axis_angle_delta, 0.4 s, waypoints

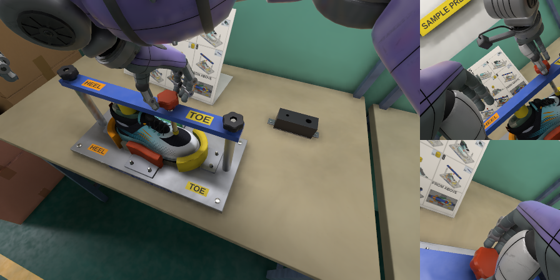R 460 87 229, 0 0 -100, 69 -72 0, 43, tips 14 16 125, 22 75 125, 4 75 125, -13 68 121. L 370 310 317, 28 -19 -94, -77 54 -34, 55, tips 15 -12 125, 21 -82 126, 4 -82 125, -13 -82 122. Base. Head 0 54. Camera 162 0 494, 58 0 -81, 0 -100 0

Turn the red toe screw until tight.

right position: 0.0 -0.1 -0.1; rotation: 0.00 0.00 1.00 49.5; gripper: 5.3; thumb: 0.0 -0.4 0.0; index: -0.1 0.6 0.0; middle: 0.0 0.6 0.1; ring: 0.0 1.2 0.0
left position: 0.0 0.0 0.0; rotation: 0.85 0.32 0.42 0.1; gripper: 5.5; thumb: 0.0 0.0 0.0; index: -0.1 -0.1 0.0; middle: 0.0 -0.1 0.0; ring: 0.0 0.0 0.0
base: 0.0 0.0 0.0
